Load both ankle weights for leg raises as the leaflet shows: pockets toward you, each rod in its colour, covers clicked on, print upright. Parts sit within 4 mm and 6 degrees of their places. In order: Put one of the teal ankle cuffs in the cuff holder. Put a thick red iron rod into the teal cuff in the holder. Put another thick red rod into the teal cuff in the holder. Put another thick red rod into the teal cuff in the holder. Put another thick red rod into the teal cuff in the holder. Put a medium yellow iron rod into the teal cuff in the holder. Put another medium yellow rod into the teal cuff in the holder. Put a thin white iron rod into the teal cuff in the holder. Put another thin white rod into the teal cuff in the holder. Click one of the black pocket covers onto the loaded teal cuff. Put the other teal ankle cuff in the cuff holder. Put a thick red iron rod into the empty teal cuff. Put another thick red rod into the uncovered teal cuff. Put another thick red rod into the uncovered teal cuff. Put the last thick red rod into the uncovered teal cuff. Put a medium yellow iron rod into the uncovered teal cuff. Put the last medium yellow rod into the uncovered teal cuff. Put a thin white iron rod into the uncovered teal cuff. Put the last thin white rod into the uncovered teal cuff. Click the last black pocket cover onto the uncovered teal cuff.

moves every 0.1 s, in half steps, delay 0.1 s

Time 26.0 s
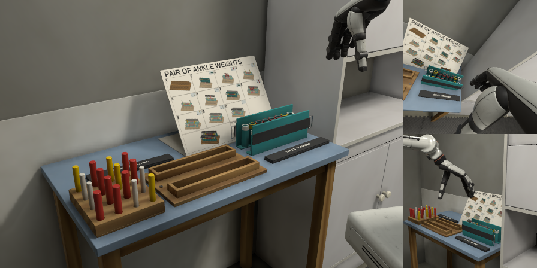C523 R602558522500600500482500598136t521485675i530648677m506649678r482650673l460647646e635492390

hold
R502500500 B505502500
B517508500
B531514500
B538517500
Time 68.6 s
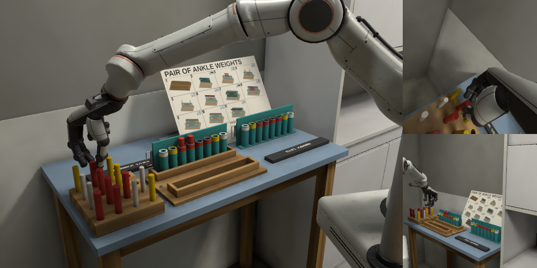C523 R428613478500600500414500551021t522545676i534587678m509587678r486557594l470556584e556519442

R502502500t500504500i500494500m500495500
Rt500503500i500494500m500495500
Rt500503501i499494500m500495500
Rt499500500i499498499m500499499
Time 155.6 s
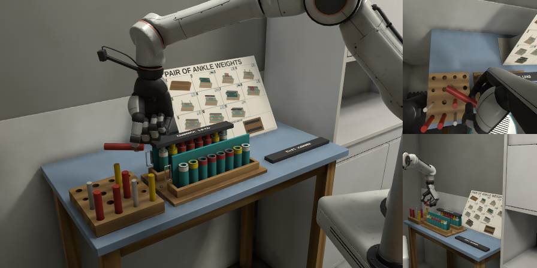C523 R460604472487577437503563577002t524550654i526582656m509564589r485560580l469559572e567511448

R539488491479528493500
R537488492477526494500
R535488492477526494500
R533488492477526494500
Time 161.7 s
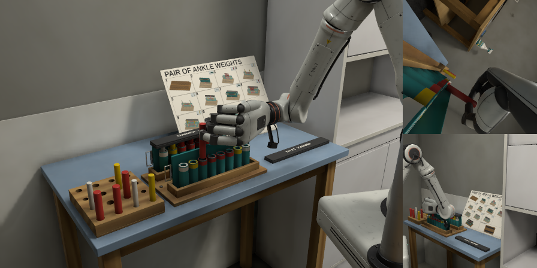C523 R497596488401500514486499401002t525549654i526582655m509564589r486561579l469559572e595503466

R502506500
R504502499
hold
hold
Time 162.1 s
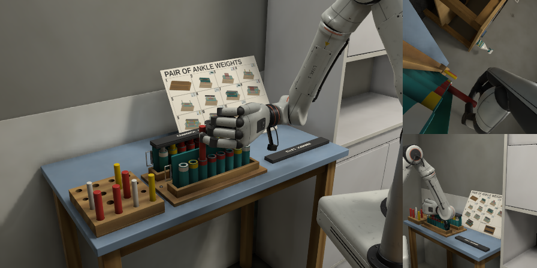C523 R497598488401500514486499401002t525549654i526582655m509564589r486561579l469559572e594504467

R502498498
R502500498
R502512500
R502522500
R502526500
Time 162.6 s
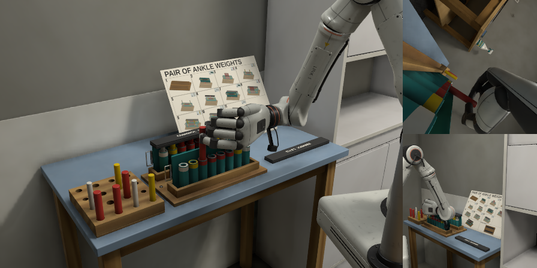C523 R497599488401501514486499401002t525549654i526582655m509564589r486561579l469559572e593505468

R504524497
R504514497
hold
R502498500502500498500
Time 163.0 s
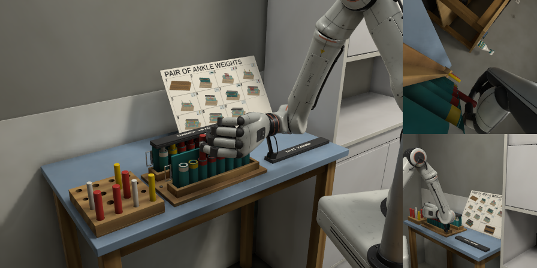C523 R497604488401500514486499401002t525549654i526582655m509564589r486561579l469559572e591508471

hold
R502496500
Rt501511495i502489494
Rt500504498i501496498
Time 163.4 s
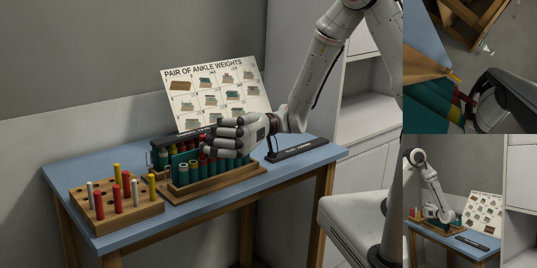C523 R497604488401501514486500401002t525549654i526582655m509564589r486561579l469559572e591508471

R502496500t500499500i500501500
R502494500t500499500i500501500
Rt500498500i500501500
R504494497t500498500i500502500
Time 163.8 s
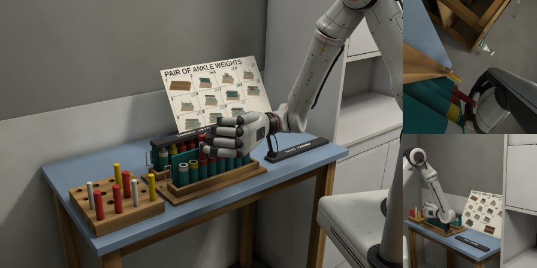C523 R497604488401501514486500401005t525548655i526583656m509564589r486561579l469559572e592507471

R504494497t500495500i499506500m500499504r500499502l500499502
R502480498t500494500i499508500m500499508r501495505l501496504
R502464498m500499508r500497508l501497507
R501452494m500500509r500499505l501499504
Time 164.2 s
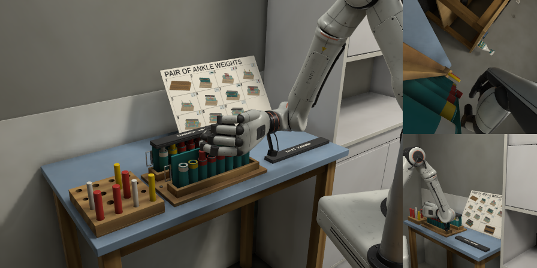C523 R497602488401501514486500401011t525543654i525589656m509563593r486559582l469557574e593506469

R502452488502496500500m500499507r500500503l501500503
R502468475512488498500m500499506r500500503l501500502
R502488463520480497500i500501500m500500503l500500502
R501500457524476498500m500500502r500500503l500500502
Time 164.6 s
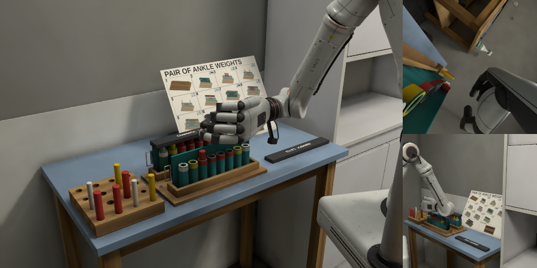C523 R497593484400502508492506401015t525540654i525592656m509562604r486557589l470556580e597500461

R503504455526474498500r500500503l500500502
R505504455526474496500r500500503l501500502
R507506458526474496500r500500503l501500503
R508506462524474498500
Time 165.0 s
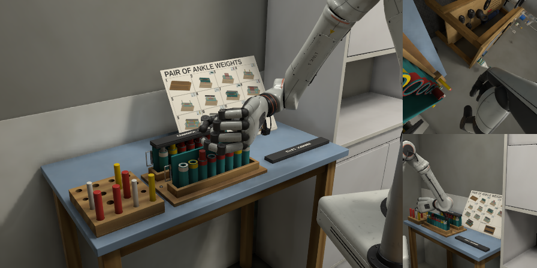C523 R497594474400504492509523403016t525541654i525593656m509562605r486557592l469556582e597499458

R510508464524474498500
R511508466526474498500
R511506470526474498500
R512506474524474498500
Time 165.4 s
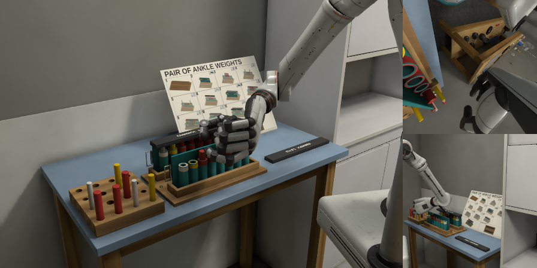C523 R499597464404510472529543415016t525541654i525593656m509562605r486557594l470555584e597497453

R514508475524474500500
R514508477524474500500
R515508481524476500500
R514508486524476500500
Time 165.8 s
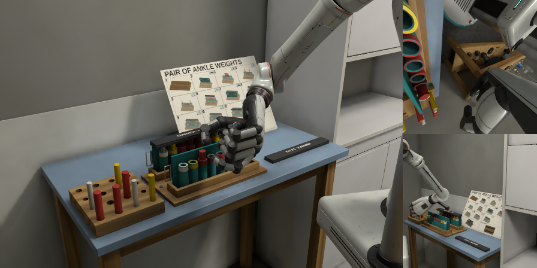C523 R503599458411516457544558432016t525541654i525593656m509562605r486557594l470555584e598496449

R514508486525474502500
R512508490525474502500
R513506492525474502500
R513506494524474500500
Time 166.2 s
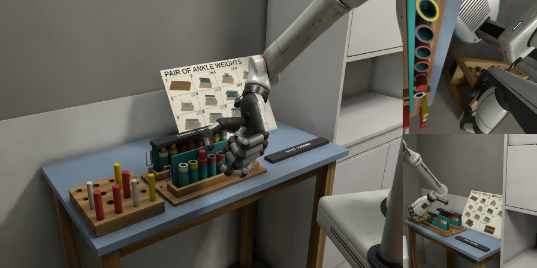C523 R506602455421525444555570454016t525541654i525593656m509562605r486557594l470555584e598495446

R512506496525474502500
R510506498523474502500
R510506500523474502500
R511504502523474504500
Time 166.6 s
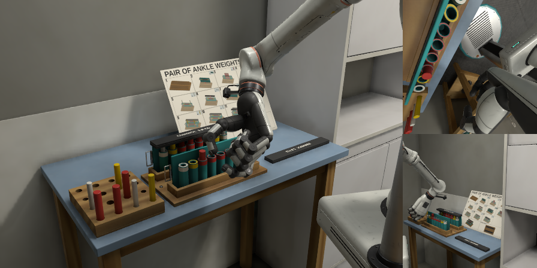C523 R509604454433534434560577479016t525541654i525593656m509562605r486557594l470555584e598494444

R509504505523474504500
R507504507525474504500
R506502509525474504500
R504500512523474502500
